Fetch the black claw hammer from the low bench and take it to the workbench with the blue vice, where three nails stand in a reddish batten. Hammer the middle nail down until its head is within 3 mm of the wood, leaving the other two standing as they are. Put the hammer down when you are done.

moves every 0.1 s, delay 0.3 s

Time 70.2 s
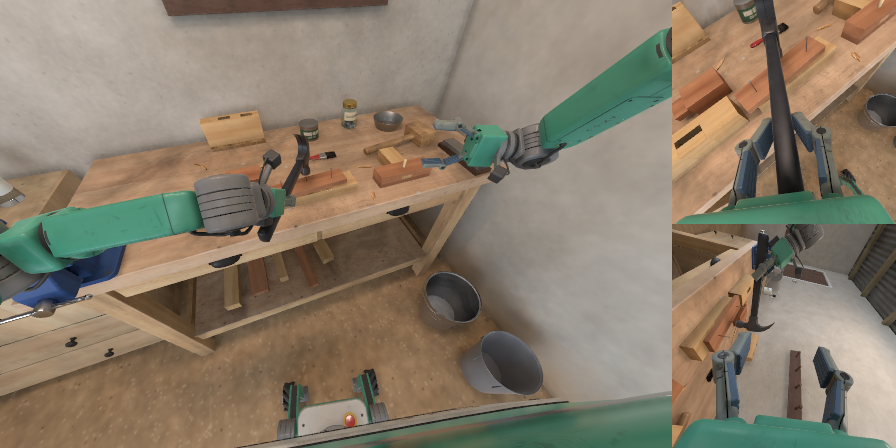C548 R555563359400500506500400501076e604493306 L472588348516564575598499480021e381562289

L498606495464500507500e514523501
L499565495478500504500e509516500
L500479500508500498500e497497499
L500429501524500495500e491484500
L500430499524500496500e492487500
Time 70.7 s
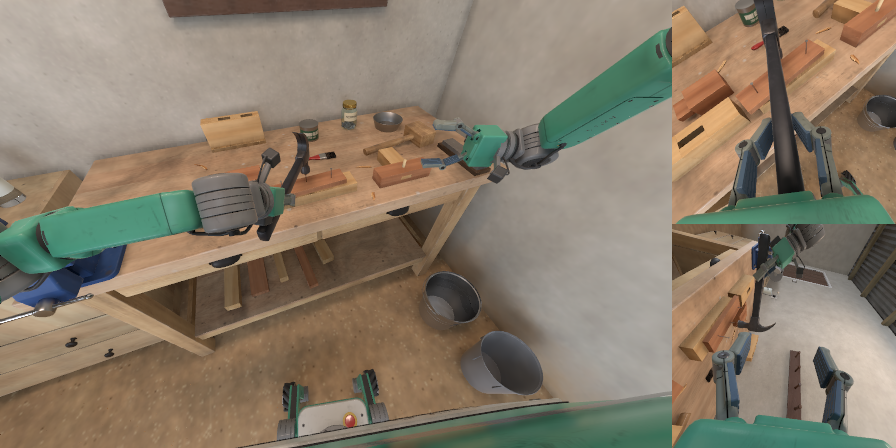C548 R555563360400500506500400501076e604494306 L472595348515570570598499480021e382564289

L500445500521500496500e496490500
L500477499510500498500e497497499
L498551497483500503500e505512499
L498605495463500507500e514524501
L498565495478500504500e509516500
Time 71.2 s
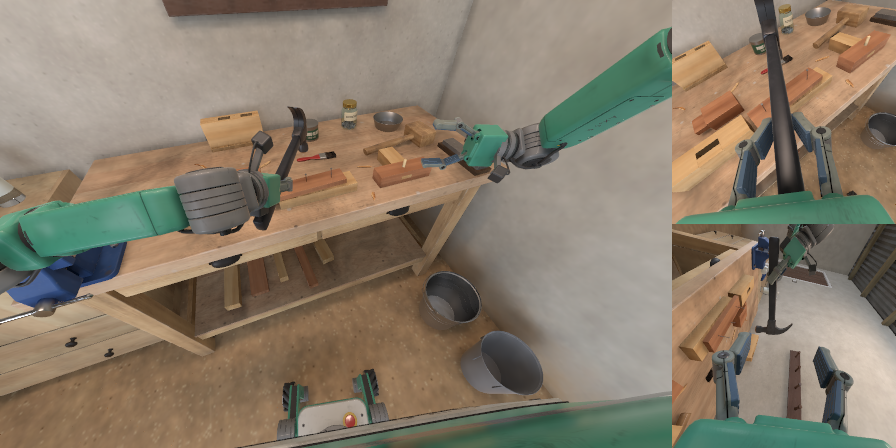C548 R555563359400500506500400501076e604493306 L472576349518551584598499480021e380560289

L499480500508500498500e497497499
L500430501523500495500e491486499
L500431499524500496500
L500445500521500496500
L500466499514500497500
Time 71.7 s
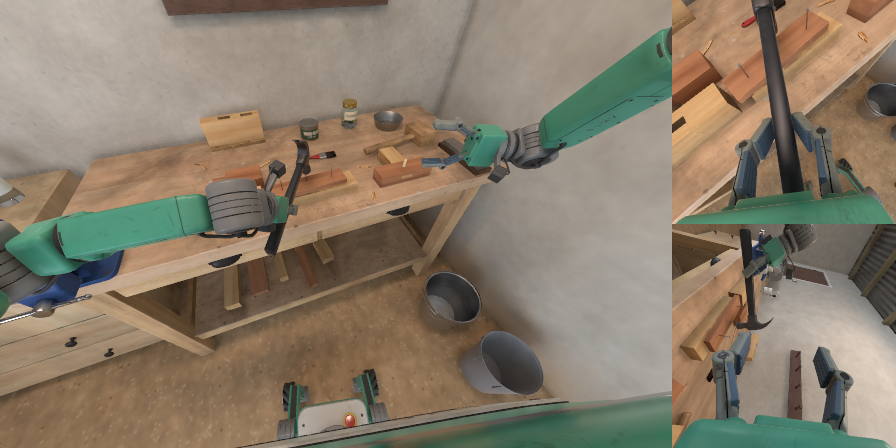C548 R555563359400500506500400501076e604493305 L472594348515569571598499480021e382564288

L499483499
L499491499504500499500
hold
hold
hold
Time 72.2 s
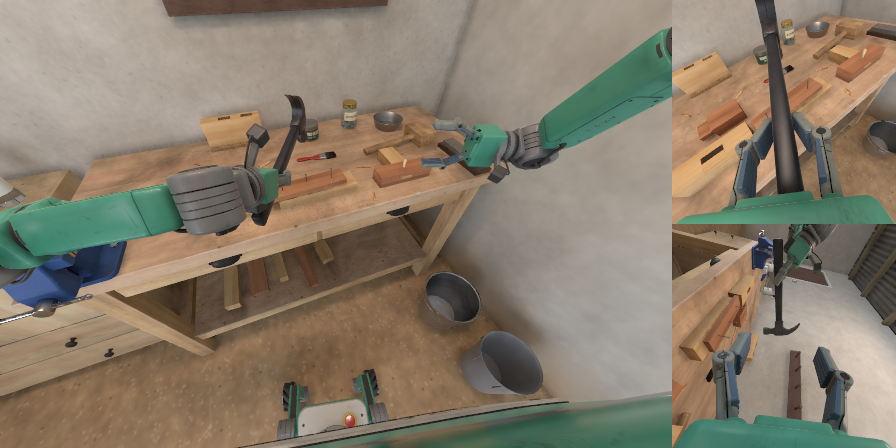C548 R555563359400500506500400501076e604493306 L472572349518548586598499480021e380559289

hold
L498565494479500503500
L498617491461500504500e511531496
L497574492476500501500e506524495
L499478498508500497500e495499497
L499421500526500495500e491482500
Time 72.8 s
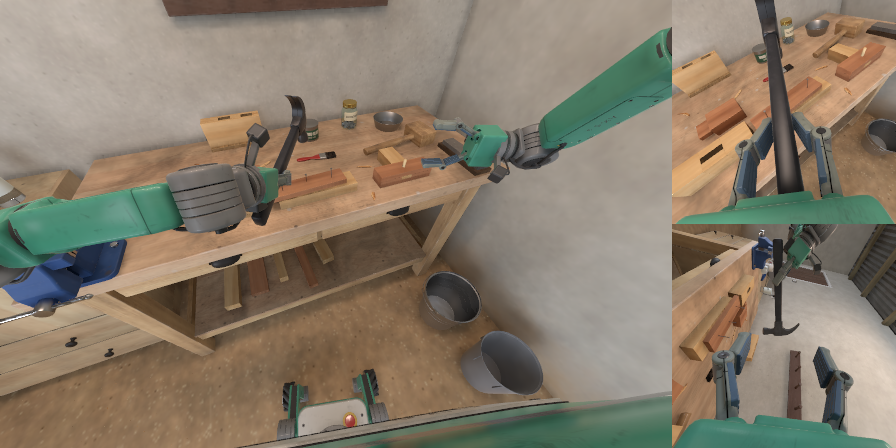C548 R555563359400500506500400501076e604493306 L472580349518556581598498480021e380560289

L500419497528500495500e492484500
L500442500522500496500
L500487499506500499500
L499563498478500504500
L498610496462500507500e513525500
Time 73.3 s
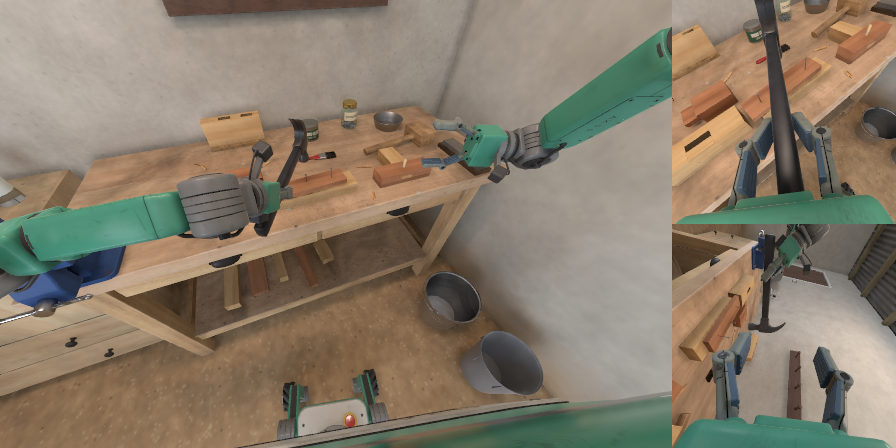C548 R555563359400500506500400501076e604493306 L472578348519553583598496480021e379561288

L498564495479500504500
L499477499510500498500
L500423500526500495500
L500423498527500495500e491487499
L500443501522500496500
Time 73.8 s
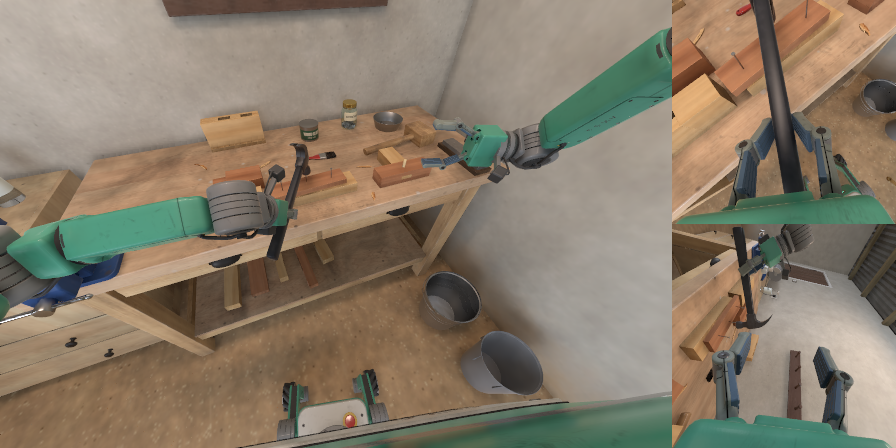C548 R556563359400500506500400501076e604493306 L472602347516574566598497480021e382566288

L499485499507500498500
L498558498480500504500
L498607495462500507500e514523501
L499564495478500504500
L499478500509499498500
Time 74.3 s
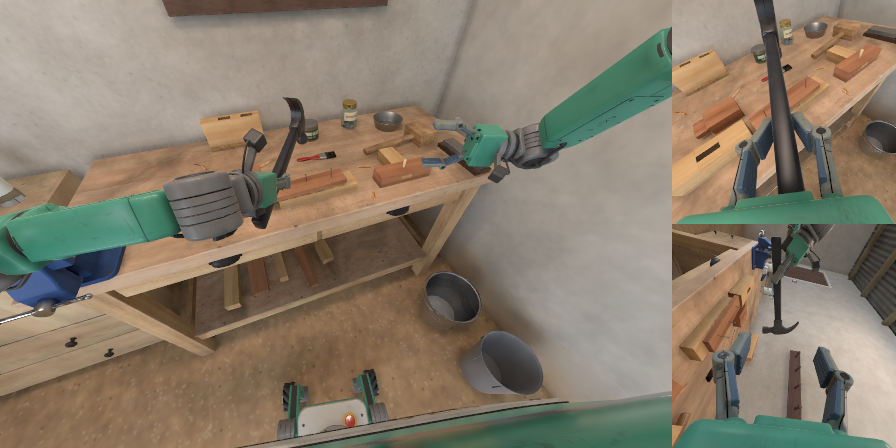C548 R555563359400500506500400501076e604493306 L472575348520549585598496479021e379560288

L500426501526500495500
L500425499526500495500e491487499
L500443500522500496500
L499482498508500498500
L499555498481500503500
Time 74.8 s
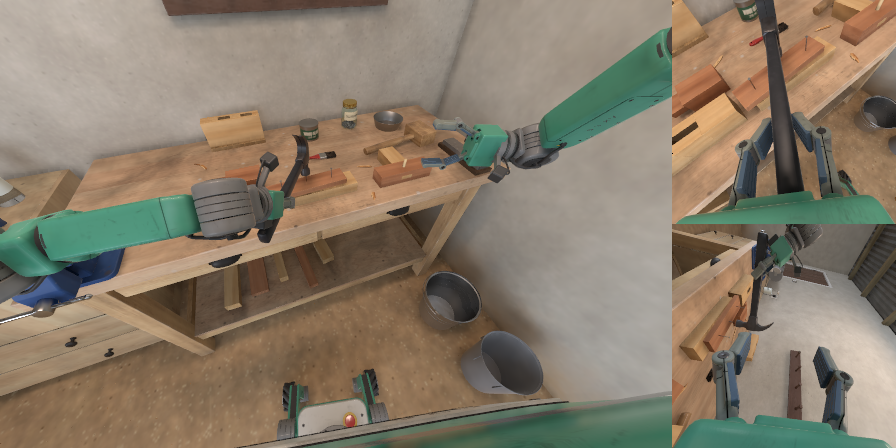C548 R555563359400500506500400501076e604493306 L472588347518563576598496480021e380562288

L498606496463500507500e514523501
L498564496478500504500
L499478500509500498500
L500427500525500495500
L500427498526500495500e492487499
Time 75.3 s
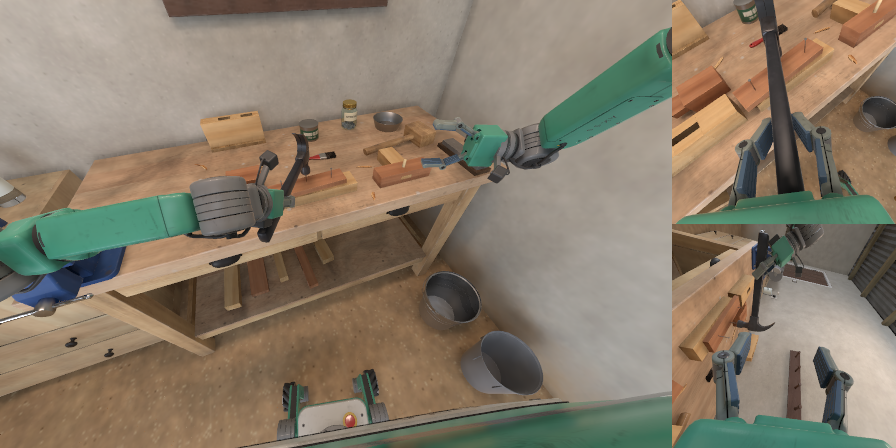C548 R556563360400500506500400501076e604493306 L472596347516571569598496480021e381564289

L500443501522500496500e495493499
L499470499512500498500e497498499
L499486499
L499493499504500499500
L500496498
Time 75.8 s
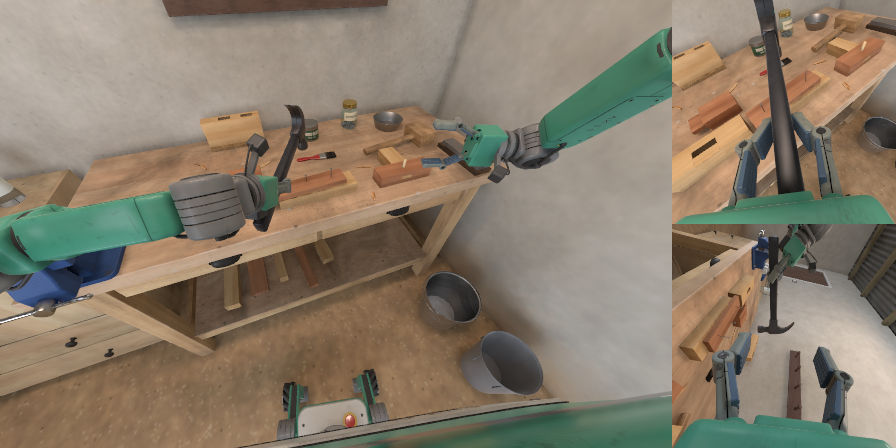C548 R555563359400500506500400501076e604493306 L472576348520549585598496480021e379560288

hold
hold
hold
L499564496479501504500
L498613493461501507500e513526499
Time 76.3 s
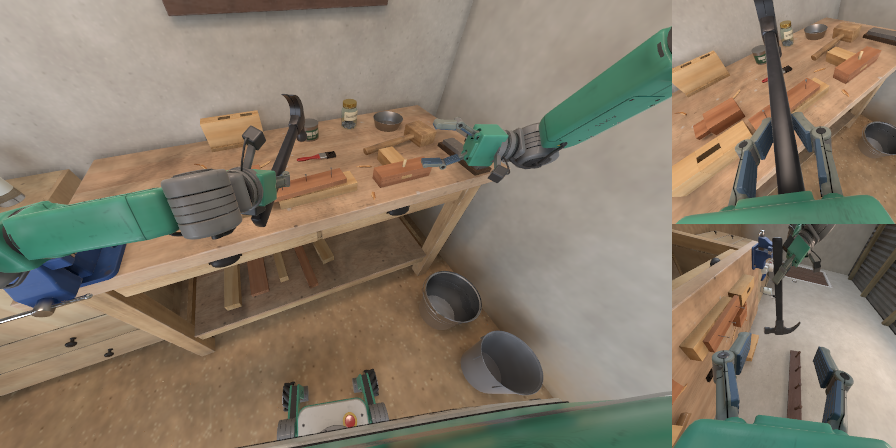C548 R556563359400500506500400501076e604493306 L472573348520547586598496479021e379559288

L498563495479501504500
L498463501512500497500
L499416501527499495500
L499431496524500495500e494487499
L500458497518500497500e494499497
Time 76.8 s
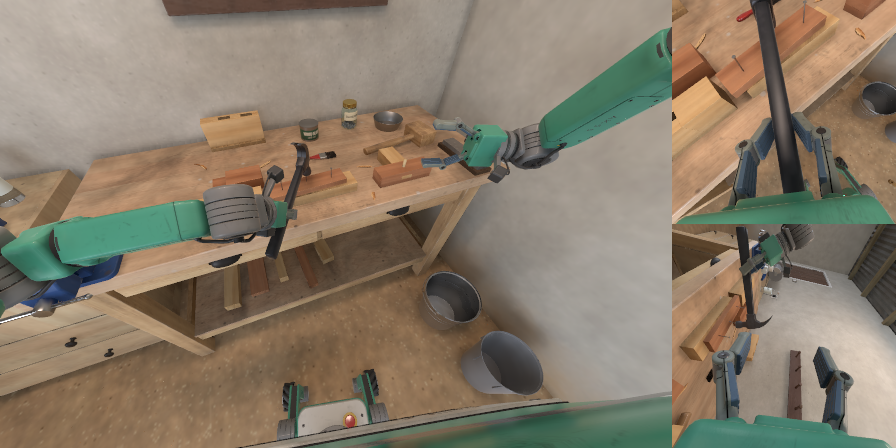C548 R556563359400500506500400501076e604493305 L472597347518569570598496479021e381566287

L499495499503501499500
L499562499478500504500
L498608496462500507500e515523502
L499558495481499504500e508516500
L499466500514499497500e495498497
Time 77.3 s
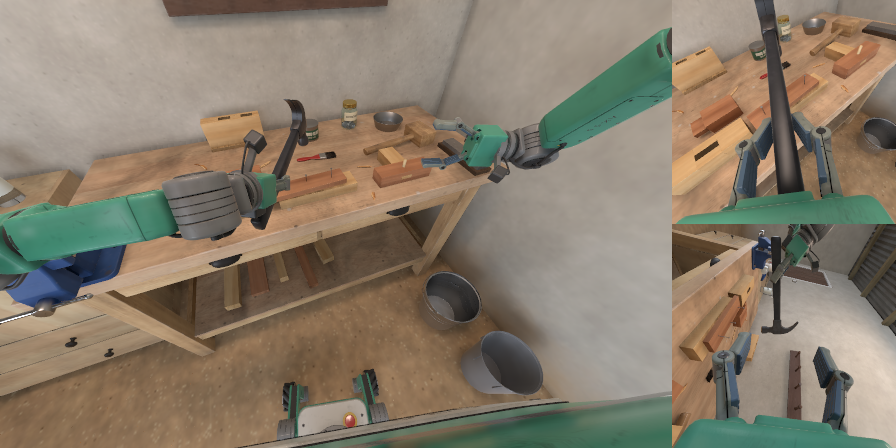C548 R556563360400500506500400501076e604493306 L472577347521552583597496478021e378560288

L499418500528500494500
L499427497526500495500
L500452499519500497500
L500492499504500499500
L499562498478501504500e507514500
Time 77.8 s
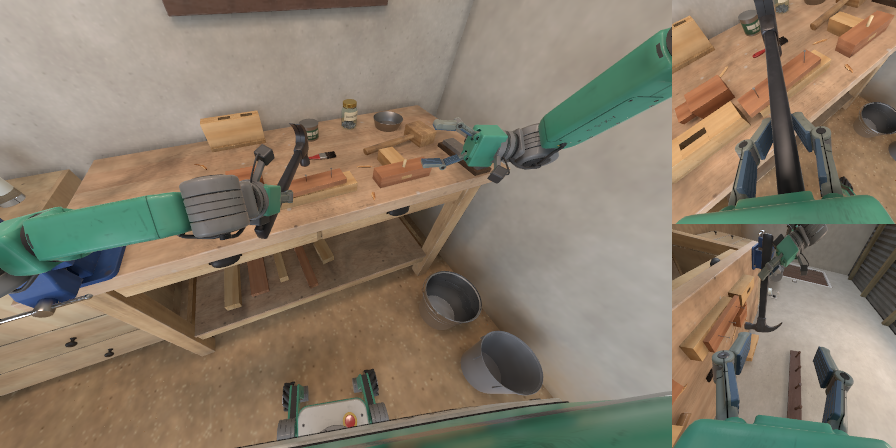C548 R555563359400500506500400501076e604493306 L472581347520556580598496479021e379562288

L498609496462500507500e515526501
L498561495480500504500
L499470500512499497500
L499419500527500495500
L500423497527500495500e492487499
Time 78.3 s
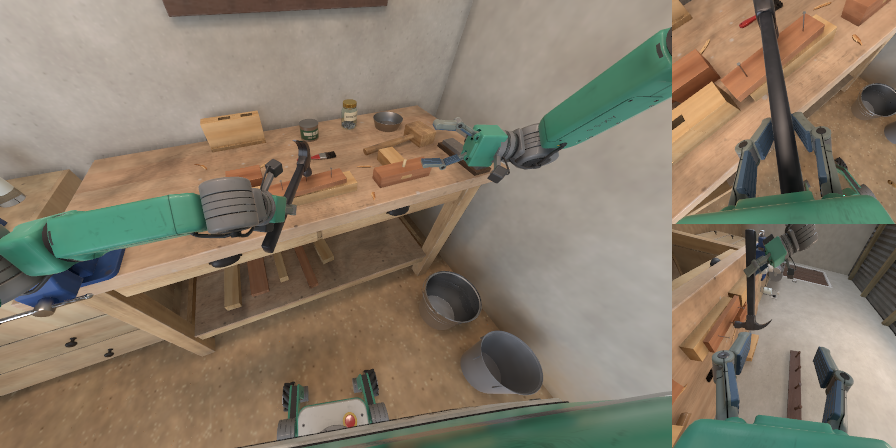C548 R556563360400500506500400501076e604493306 L472602347516575564598496479021e381564288

L500447500521500496500
L500492499504500499500
L498562499478500504500
L499609495463500507500e515525501
L498562495480500503500
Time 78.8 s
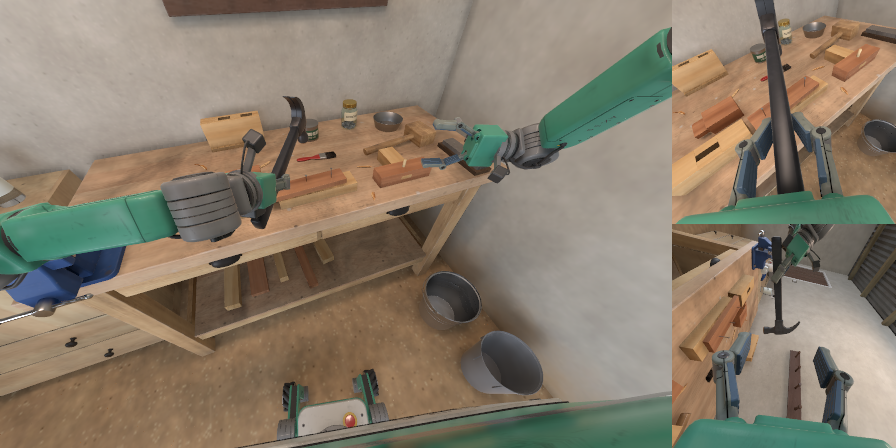C548 R555563359400500506500400501076e604493306 L472574347521548585598496478021e378560288

L499475499511500498500
L499420501527500495500
L500421498528500495500e491486499
L500444500522500495500e495495498
L499478498
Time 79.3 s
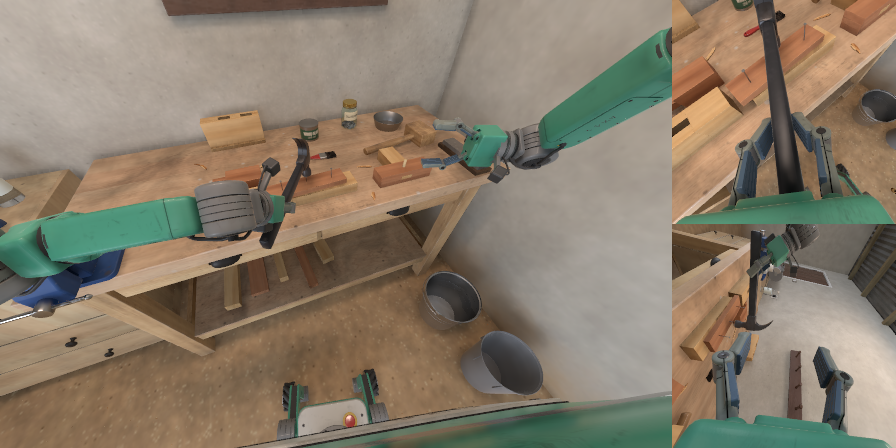C548 R555563359400500506500400501076e604494306 L472591347518565573598496479021e380564287

hold
hold
hold
hold
hold
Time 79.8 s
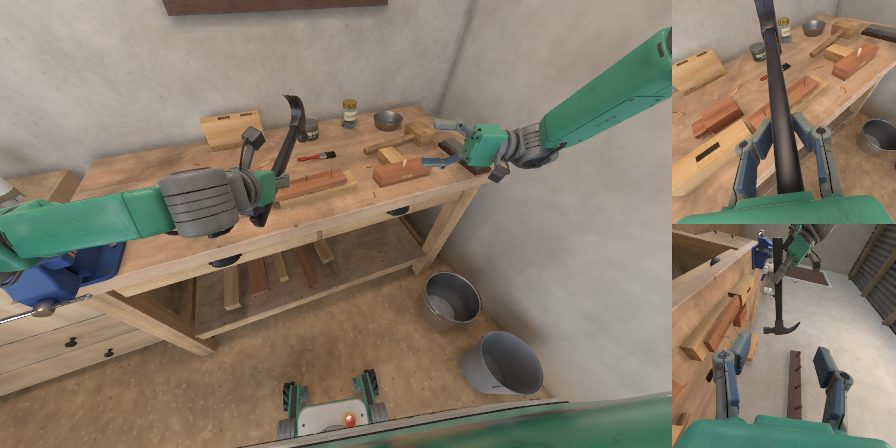C548 R556563359400500506500400501076e604493306 L472574347521549585597496478021e378558288

L499565497479499504500e509517500
L499614495461499508500e517527502
L499560496481499504500e509515501
L499455502516500497500e493491499
L499414501529500495500
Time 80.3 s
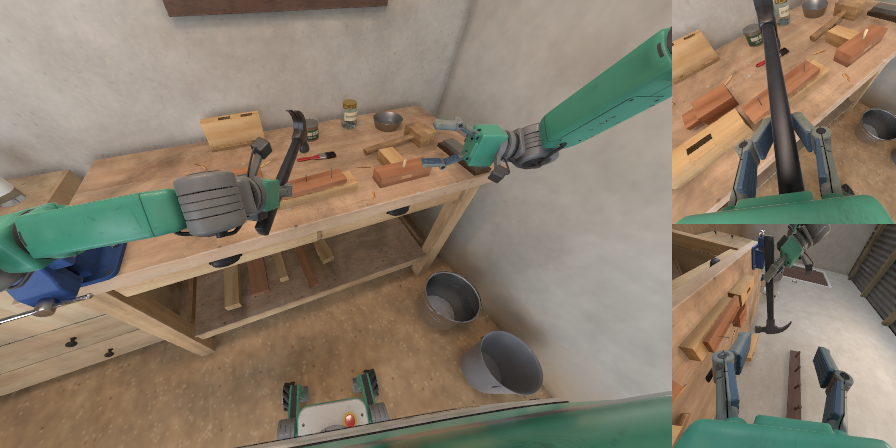C548 R556563360400500506500400500076e604493306 L472590347518564574598496480021e379560289

L499433496523500496500
L499464496515500497500
L499497499502500499500
L499563499479500504500e507515500
L499607496463500507500e515526501
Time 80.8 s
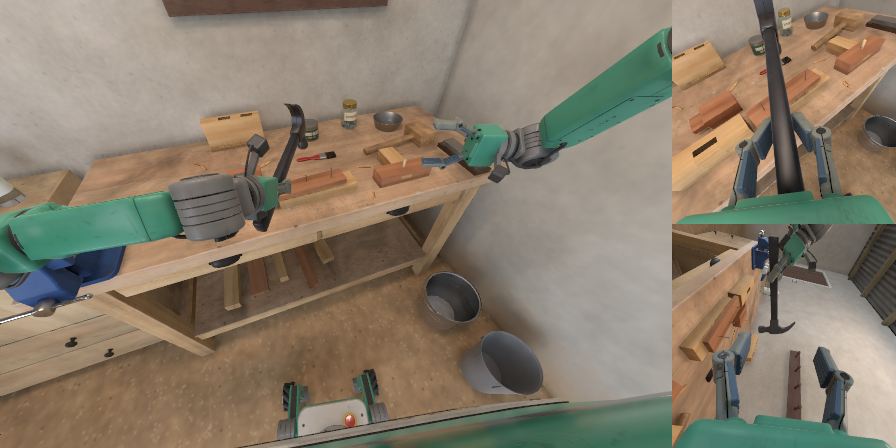C548 R555563359400500506500400501076e604493306 L472576347520550584598497479021e379560288

L499549496484500503500e506514499
L499452501519499496500e492491498
L499413500530500494500e489481499
L500435496523500496500e494488500
L500465497514501497500
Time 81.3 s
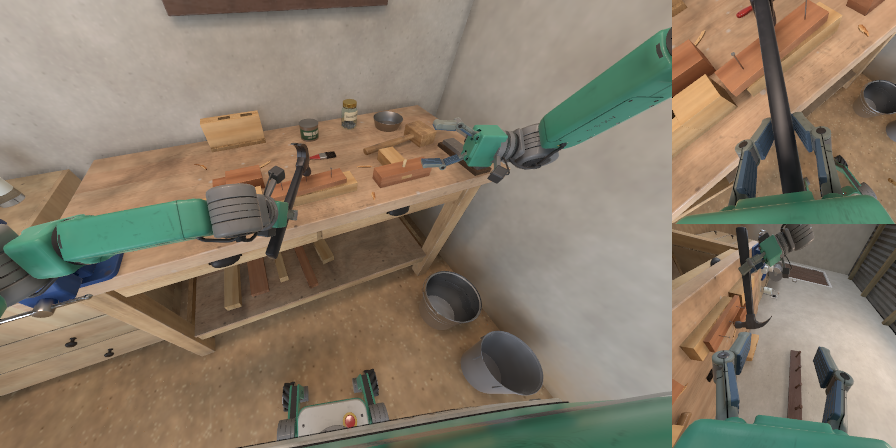C548 R556563359400500506500400501076e604493305 L472597347517569570598497480021e382565287

L499497500502500500500
L498563499479500504500
L498607495463500507500e515526501
L499550496484500503500
L500453501518499496500
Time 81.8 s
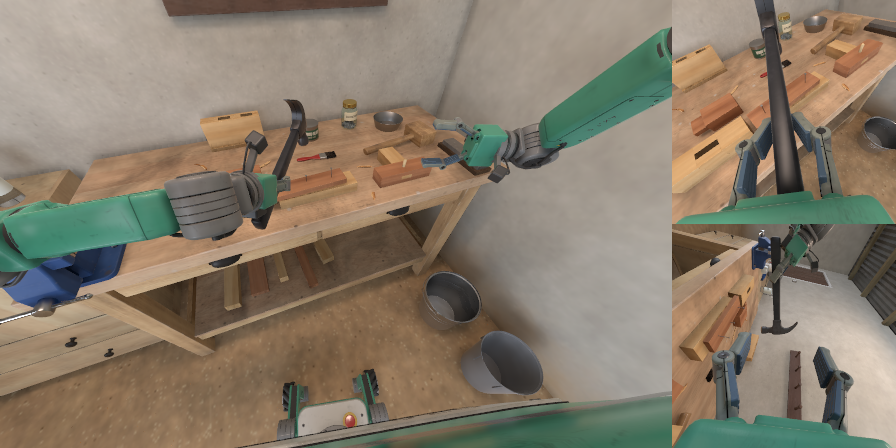C548 R556563359400500506500400501076e604493306 L472578347519553583598497479021e378559288

L500414501529500494500
L499434497523500496500e491489498
L499465497515500497500
L499497499502500499500
L499563499478500504500
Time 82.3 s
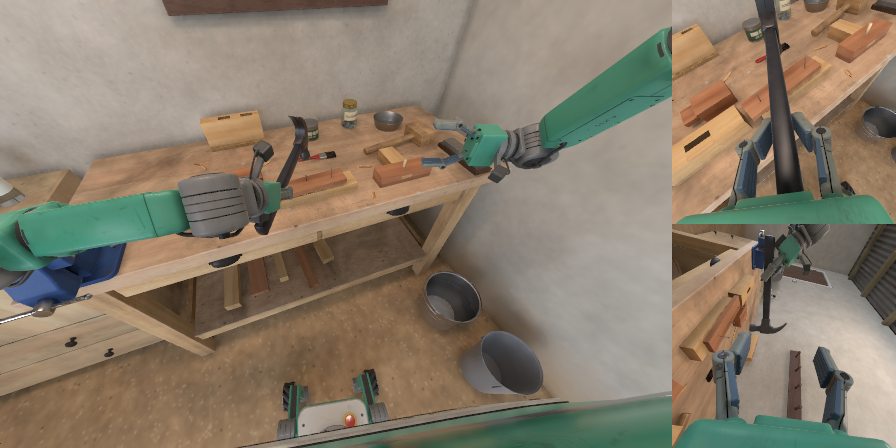C548 R555563359400500506500400501076e604493306 L472580347519554582598497479021e379560289

L499607496463500507500e515524502
L499553496483500503500e507515500
L499460500516500497500e493495497
L499415500529500495500e488483498
L499430496524500495500
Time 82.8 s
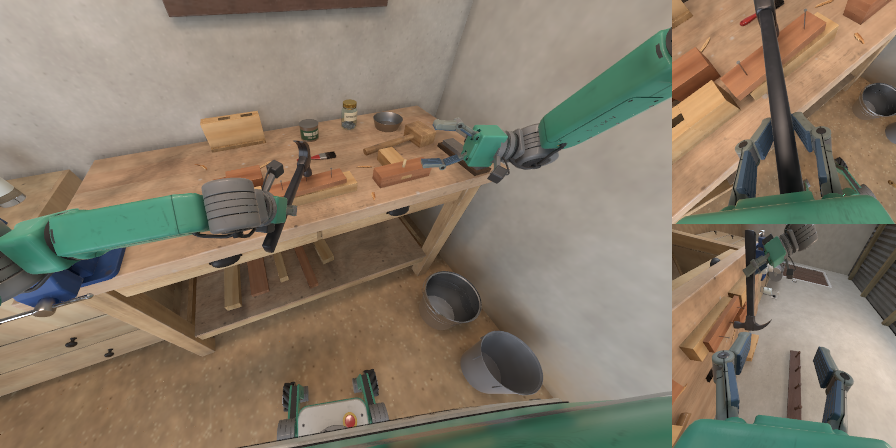C548 R556563360400500506500400501076e604493306 L472602347515575564598497480021e381563289

L499458498517500496500
hold
L500496500503500500500
hold
hold
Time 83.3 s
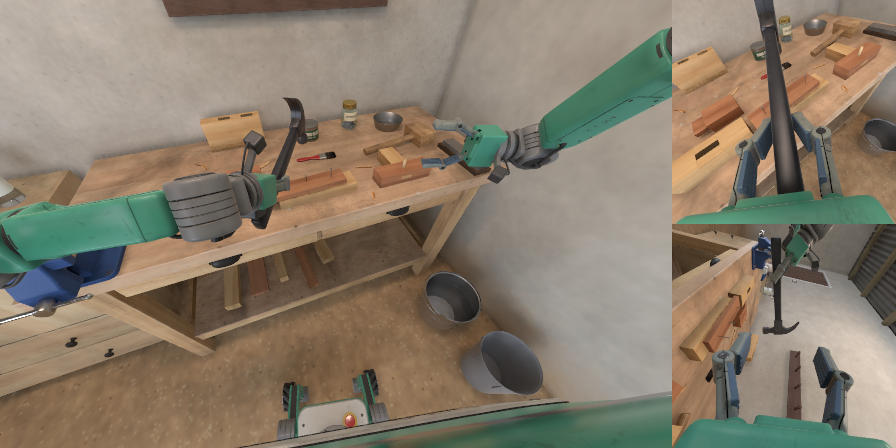C548 R555563359400500506500400501076e604493306 L472575347520549585598496479021e378559288

hold
L498563496478500504500
L497610494461500507500e514524501
L497557495480500503500e506515499
L499455501515500496500e492491498
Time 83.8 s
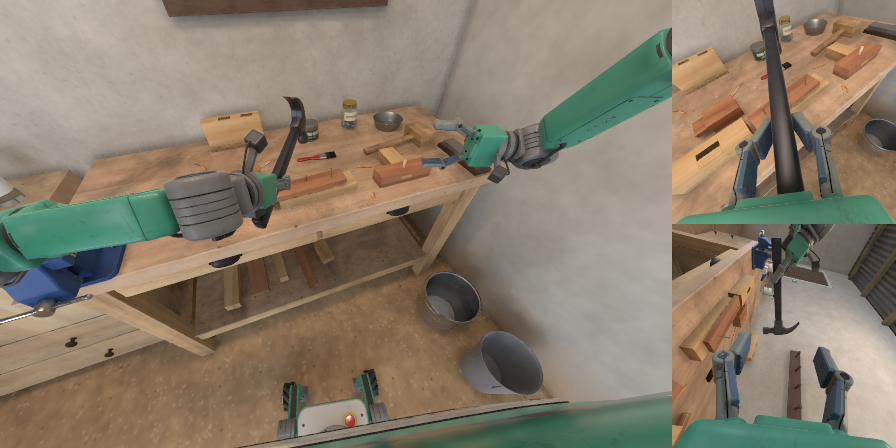C548 R556563359400500506500400501076e604493306 L472576347520550584598497479021e378559288

L499414501528500494500e489480499
L499434497523500496500e493487499
L499465497515500498500
L499497499502500500500
L499563498479500504500
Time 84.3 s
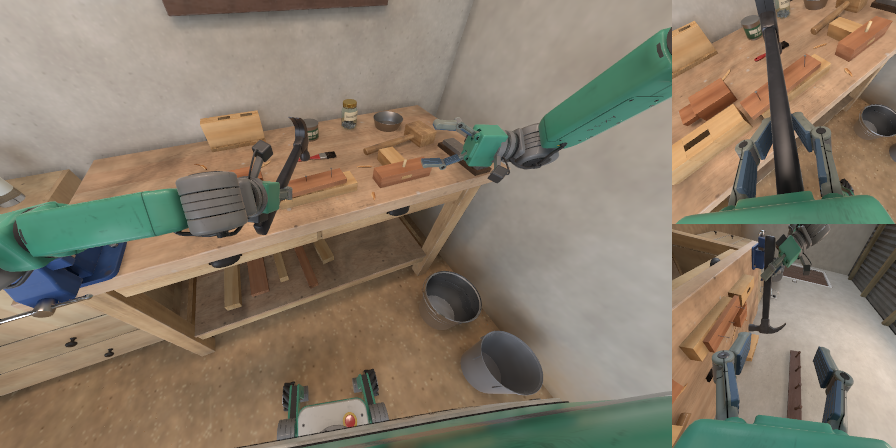C548 R555563359400500506500400501076e604493306 L472580347519556581598496479021e379560288

L499607495463500506500e515525502
L499549496484500502500e508515500
L499453501518499496500e493494497
L499413501530500495500e490481499
L499434497524500496500
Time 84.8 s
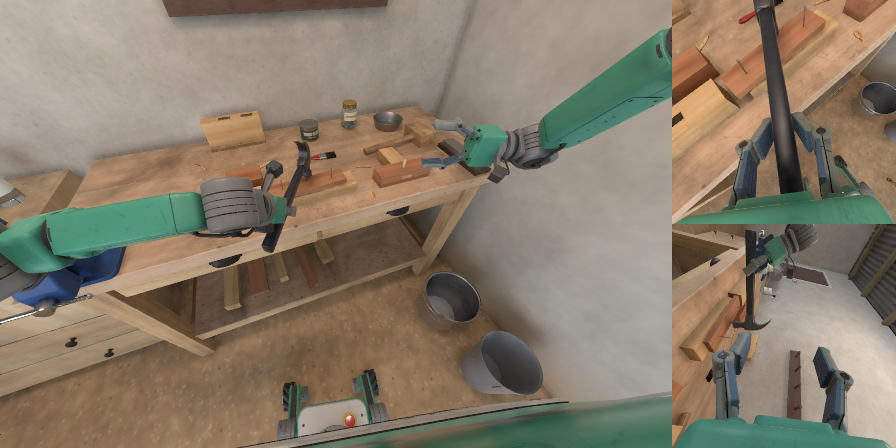C548 R556563360400500506500400501076e604493306 L472602346516576563598496480021e381562289

L499465497515500497500
L499498499501500500500
L499563499478500504500
L499607496463500506500e515526501
L499550496484500502500e507516499
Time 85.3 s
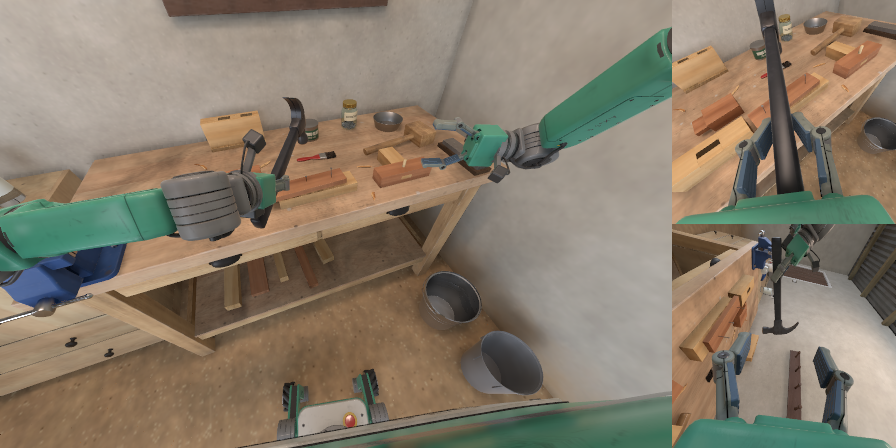C548 R555563359400500506500400501076e604493306 L472575347520550584598496479021e378558288

L499454501519500496500e494494497
L499413500530500495500e490482499
L499434496523500496500
L500465497515500497500
L499498500502500500500
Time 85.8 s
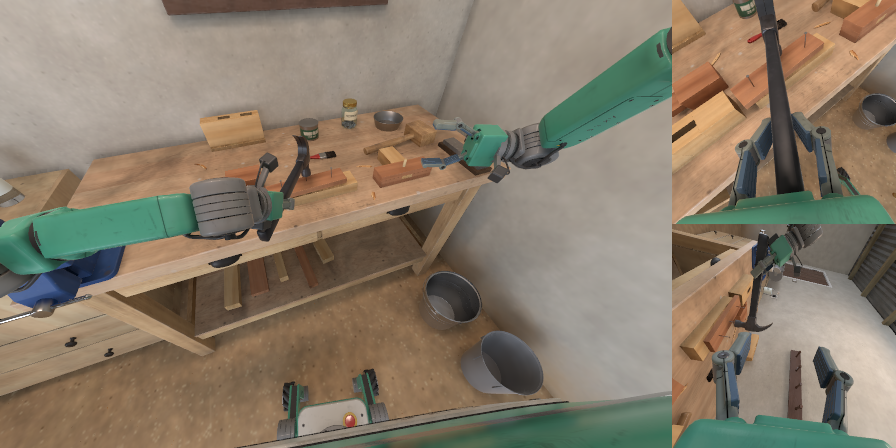C548 R555563359400500506500400501076e604493305 L472588346518564575598496480021e380562288

L499563499478500504500
L499607495463500507500e515525502
L499551496484500503500e506516499
L499455501518500496500e494494497
L499414501529500494500e488481498
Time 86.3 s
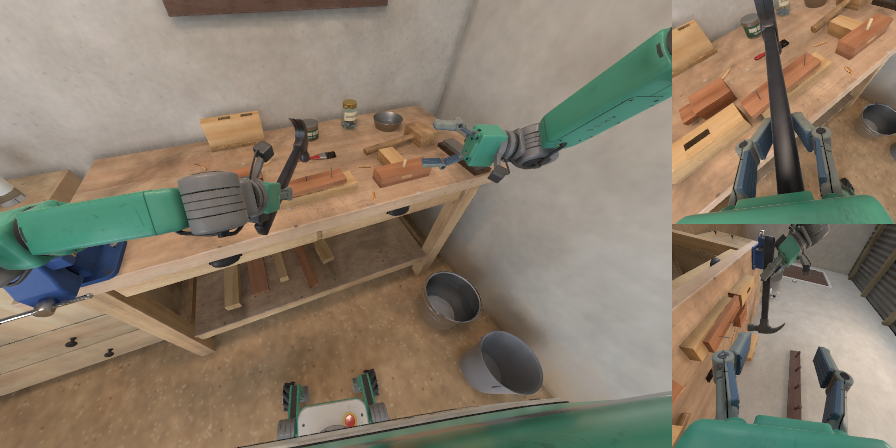C548 R556563360400500506500400501076e604493306 L472591347517568571598496480021e379559289

L499433497523500496500
L499463497515500497500
L500486499
L500496500503500499500
hold
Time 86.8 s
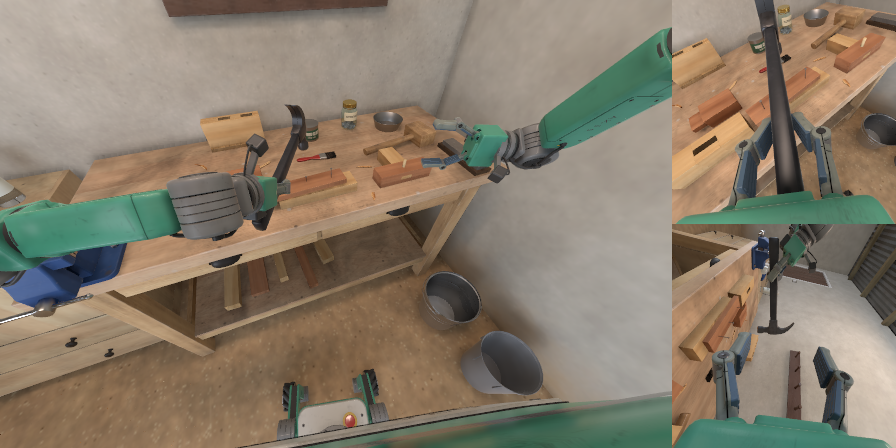C548 R555563359400500506500400501076e604493306 L472576347520551584598497479021e378558288

hold
hold
L498565496479500505500e506518499
L497613493462500508500e515528501
L498560494482500504500
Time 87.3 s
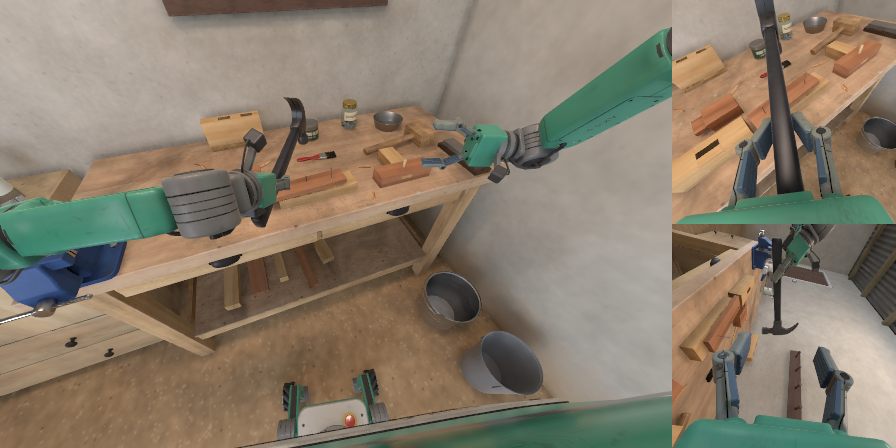C548 R556563359400500506500400501076e604493306 L472575347520550584598496479021e378558288

L499455500516500497500
L500414500529500495500
L499433496523500496500e493490498
L499465497515500497500e496500497
L499498500502500499500
